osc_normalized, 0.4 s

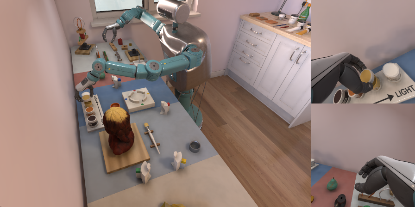R 567 -236 226, 34 38 -86, 93 -25 26, 26, tips 16 26 124, 24 67 125, 6 68 126. L 805 214 97, 3 -10 -99, -98 -21 0, 40, tips 15 -17 124, 23 -73 125, 6 -73 125. Base. Camera 745 1093 759, -30 -69 -66, -93 37 2

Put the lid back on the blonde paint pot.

[0.000, 0.000, 0.000, 0.000, 0.000, 0.000, 0.45, 0.000, 0.000, 0.000, 0.000, 0.000, 0.000, 0.000, 0.000, 0.000, -0.004, -0.006, -0.141, 0.137, 0.000, 0.001, 0.47, 0.000, 0.000, 0.000, 0.000, 0.000, 0.000, 0.000, 0.000, 0.000, 0.000, 0.000, 0.000]
